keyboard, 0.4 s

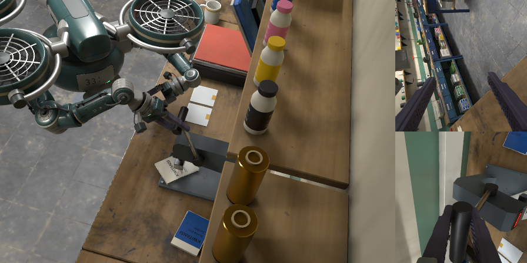R 59 993 787, 76 65 -1, -64 76 16, 26. L -89 1199 1045, -83 38 -41, 34 93 17, 80. Camera 1366, 8 78 62, 99 -11 0

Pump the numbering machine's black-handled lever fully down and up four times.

R> a43 f29 w11 k4 l16 x26
